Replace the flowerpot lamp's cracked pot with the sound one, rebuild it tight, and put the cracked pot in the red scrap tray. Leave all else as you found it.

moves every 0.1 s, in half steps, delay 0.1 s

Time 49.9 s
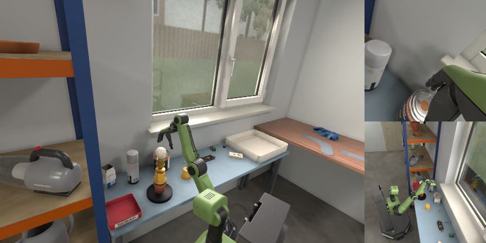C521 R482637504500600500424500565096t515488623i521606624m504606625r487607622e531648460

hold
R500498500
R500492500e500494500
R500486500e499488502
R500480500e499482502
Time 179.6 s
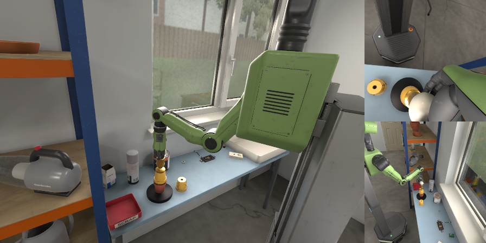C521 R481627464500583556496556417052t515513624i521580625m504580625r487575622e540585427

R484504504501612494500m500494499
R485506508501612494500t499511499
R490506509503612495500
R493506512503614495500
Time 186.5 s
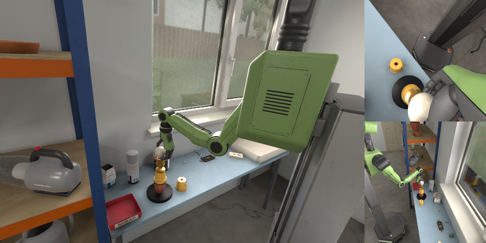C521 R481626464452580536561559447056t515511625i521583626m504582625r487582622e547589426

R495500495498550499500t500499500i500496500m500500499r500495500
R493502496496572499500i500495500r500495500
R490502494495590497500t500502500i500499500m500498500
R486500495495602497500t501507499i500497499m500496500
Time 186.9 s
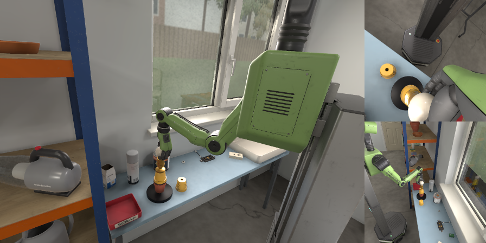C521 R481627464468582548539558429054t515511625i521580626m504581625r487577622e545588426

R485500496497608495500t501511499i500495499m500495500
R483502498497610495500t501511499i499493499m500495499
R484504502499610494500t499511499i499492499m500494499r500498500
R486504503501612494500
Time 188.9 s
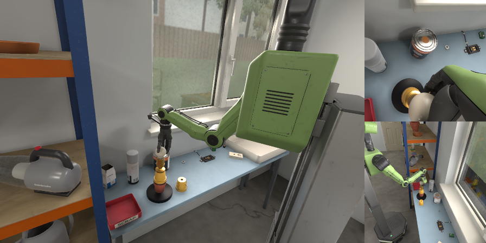C521 R480627466479583448531556577052t514512625i522579625m504579625r488574622e546586436

R517504492499608504500
R514504488497608505500
R509502487495608503500
R507502486495604503500
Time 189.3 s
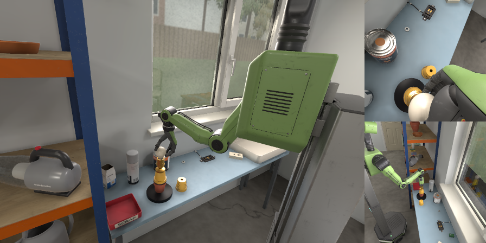C521 R481628466445581480575558532052t514512625i522578625m504579625r488574622e550589431

R503502489495584503500t501514498
R502502489496562501500
R501502494498534500500
hold
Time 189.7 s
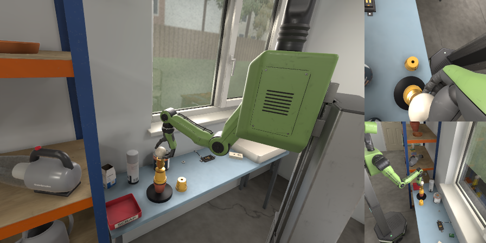C521 R481628465442580514578560481051t514512624i522578625m504579625r488574622e550590428

hold
R500500498500498500500t500510499i499497500m500497500
R500498498500494500500t500503500i500499500m500499500
R502498500500482500500t500499500i500501500m500501500r500501500
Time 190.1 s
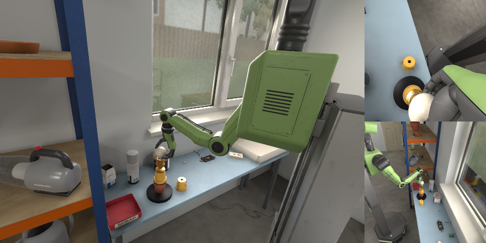C521 R481628465442580516577560476052t515512624i521578625m504579625r488574622e549590428

R500496502502470501500t500498500i500502500m500502500r500503500
R501496504504450499500t499497500i500504500m500504500r500504500
R499496506504430499500t499496500i500505500m500505500r500505500
R496496509503412497500
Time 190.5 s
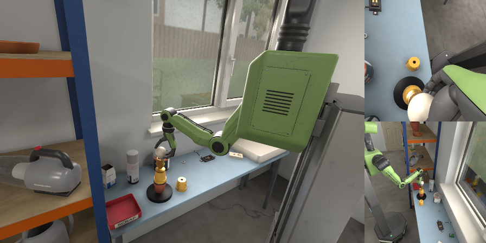C521 R481627465440580504580560495056t515509624i521580625m504581625r487576622e550590429

R495498512503402495500t500499500i500503500r500507500
R493498512503396495500t500501500r500507500
R490500509501394496500
R489500507501394494500
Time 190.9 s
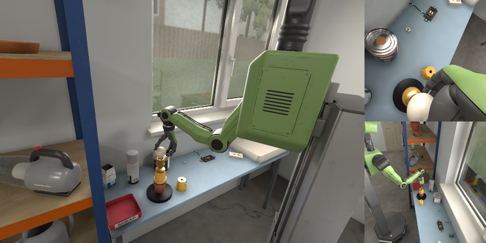C521 R481627466453582468566557549063t515507624i522585625m504585625r487583622e550589433

R489498505499396494500t500501500
R488500501497394497500
R487500499497394497500
R487500497495394497500
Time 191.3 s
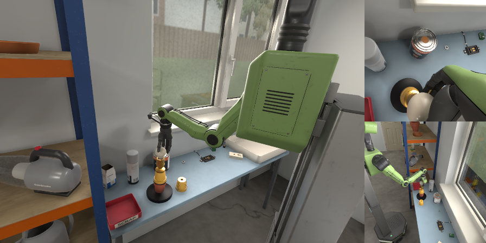C521 R480627466492583445515556581062t515508624i522585625m504585625r487585622e545585437

R488500495495392497500
R490500492496392499500
R492500492494390499500
R493500489494390499500
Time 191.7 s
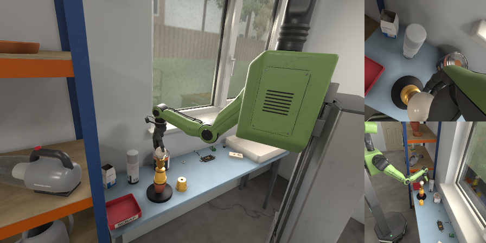C521 R479627465536581453455559567062t515508624i522585625m504585625r487586622e538581439

R495500487494390501500
R497500486495390503500
R501500487495390503500
R503500487497390503500
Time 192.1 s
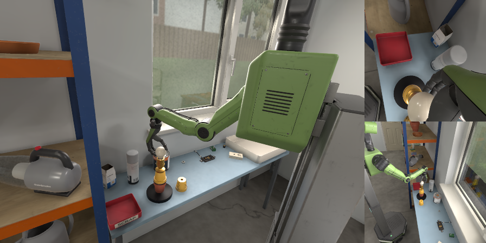C521 R479627465560580491421560512062t515508624i522585625m504585625r487586622e534578437

R505500488497390505500
R508500490497390505500
R510498491497394505500
R509498496499414504500
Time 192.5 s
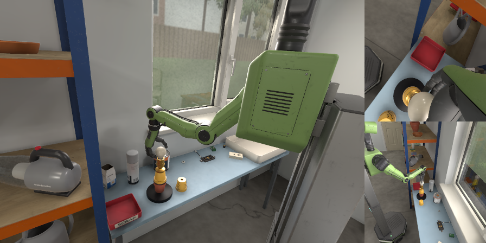C521 R479627464546582534436557449062t515508624i522585625m504585625r487586622e535581432

R508500498499436504500
R504502499500466502500
R500500500500488500500
hold
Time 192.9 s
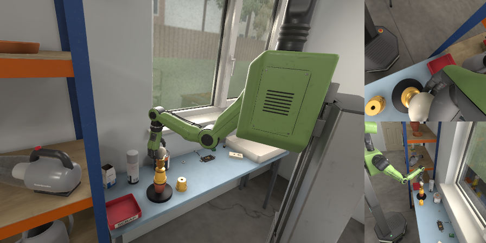C521 R480627464523583551465556425062t515508624i522585625m504585625r487586622e537583429

R500500500
Rt500504500i499496500m500496500r500496500
R500500500500504500500t500505500i499495500m500495500r500495500
R500500500500508500500
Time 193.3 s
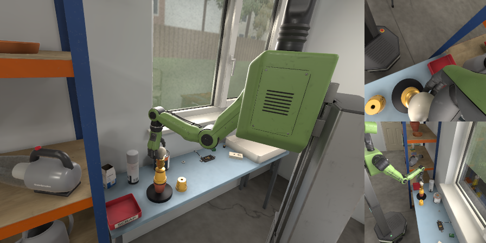C521 R480627464523583551466556424058t515510625i521583625m504583625r487584622e537583429

R498500500500516498500t500504500i500495500m500495500r500495500
R497500503500530498500t501500500i500499500m501500500r500495500
R493500504501552498500t501504500i500498500m500499500
R491500506501572498500t501509499i500496499m500498499
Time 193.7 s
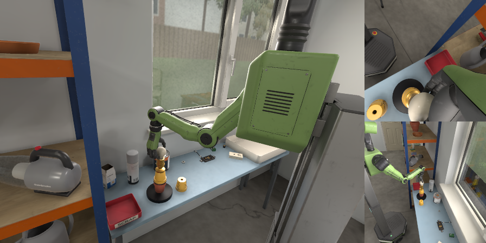C521 R480627464532583546454556431054t515512625i521581626m504581625r487578622e536582430

R492502508501588496500t500512499i500494499m500496499
R492504510503596495500
R495504512503600495500t500511499i499492500m500495500r500498500
R497504511503602497500
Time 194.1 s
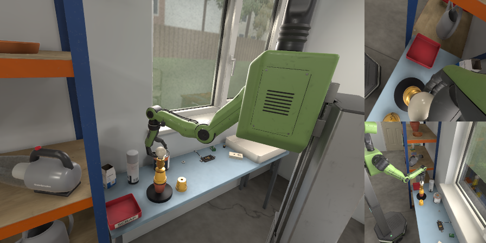C521 R479627464556581518424559473052t515513624i521580625m504580625r487576622e534579434

R499504513503602497500t500512499
R503504514505602497500i500494499
R505506513506602499500
R509506512506602499500
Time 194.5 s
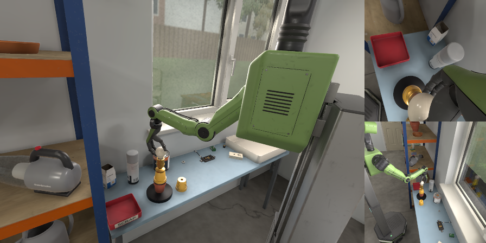C521 R479627465555580476427560533051t515512625i521579625m504579625r488575622e534578437

R511504512504600499500
R513504509504600499500
R514504507504600501500
R515504504505596503500
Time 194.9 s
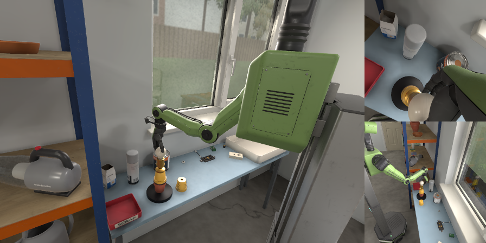C521 R479628466526581448469558575051t513512625i522578625m504579625r488575622e539581439

R515504503502582501500t505513499
R513504501502562500500
R506504501500534500500t509513499i498494500
R500502502500512500500
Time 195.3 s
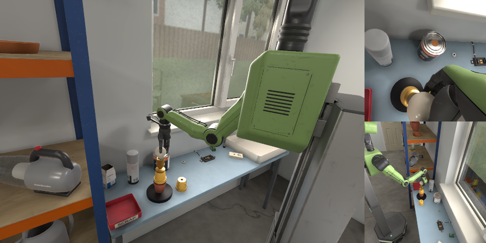C521 R480628466495583444511556582051t510512624i522579625m504578625r488575622e544585437

hold
R500504502t511513499m500498499
hold
Rt508511499i499495499
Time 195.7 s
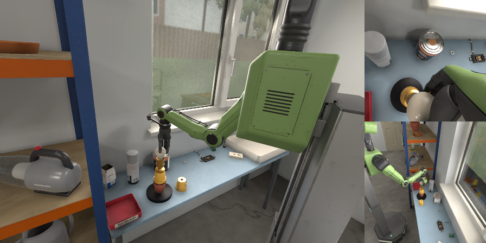C521 R480628466494583444512556582051t512512624i521579626m504578625r488575622e545585437

R498500500500494498500t502504500i500498500m500499500
R498498500500484498500t499500500i500501500m500501501r500501500
R496496501500478500500t499498500i500502500m500503500r500502500
R498492500500478502500t499497500i500503500m500504500r500504500
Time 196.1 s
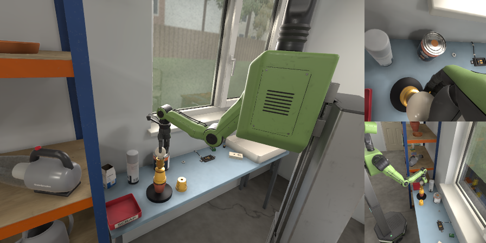C521 R480627466498583444506556583053t512511624i521580626m504579625r488575622e544585437

R499482506503480503500t499496500i500504500m500505500r500505500
R503472514508482506500t501494500i500507500m500508500r500513500
R504456526513478511500t502496500i500505500m500506500
R510448533520472514500t503498500r500508499
